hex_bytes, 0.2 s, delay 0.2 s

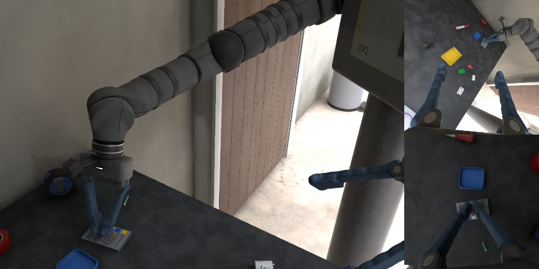R -211 609 579, -13 93 -34, -94 0 35, 4. L 165 381 362, -68 67 28, 3 -35 93, 124. Camera 647, 0 54 84, 100 0 0

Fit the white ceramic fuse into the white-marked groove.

7EB802832800800800F72800800800800800800000
